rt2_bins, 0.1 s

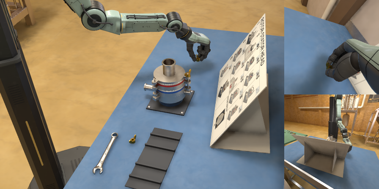R 705 -41 65, 0 0 -100, 100 5 0, 9, tips 20 40 149, 30 69 149, 8 69 150, -13 50 68. Base. Camera 56 -1491 1110, 19 76 -62, 95 -31 -9

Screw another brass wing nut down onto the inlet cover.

0 122 125 140 128 130 125 255 128 128 128 128 128 128 128 128 128 128 128 128 128 128 128
